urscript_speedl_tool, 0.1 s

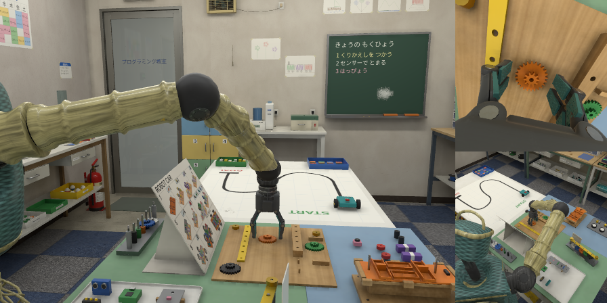R 133 533 1301, 0 100 0, 99 0 -12, 78. Base. Camera 1309, 0 18 98, 100 1 0

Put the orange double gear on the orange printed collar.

speedl(in_tool([0.001, 0.004, 0.032, 0.00, 0.00, 0.00]), a=5)
rq_move(77)
set_base([0.000, 0.000, 0.00])
